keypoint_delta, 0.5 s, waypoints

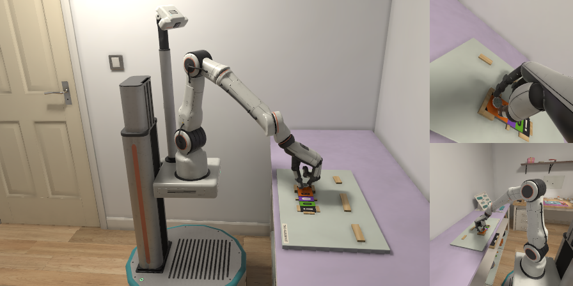R 336 713 1311, 0 100 0, 99 -1 -12, 3, tips 6 49 176, 36 85 178, 10 63 99, -14 59 88, -31 57 79. Base. Camera 770, -1 37 93, 100 3 0

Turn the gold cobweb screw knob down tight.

R500500500504500499495500500t517500499i486499499m500500499r500500500l500500500
